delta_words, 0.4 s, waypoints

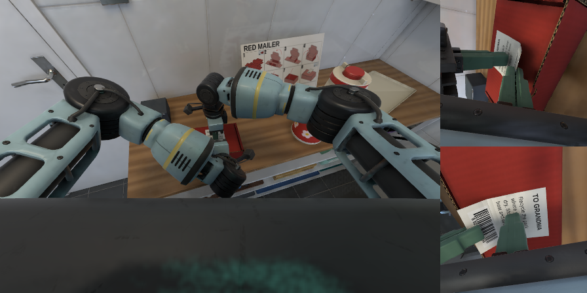R -19 473 352, 2 100 -6, -17 6 98, 0. L -10 464 296, -13 57 81, 9 82 -56, 0. Base. Head 0 57. Camera 555, 0 84 54, 100 0 0

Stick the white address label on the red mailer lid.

R down 4 tipaway 0 open 1 L tipaway 0 open 14 B500500500 E497499
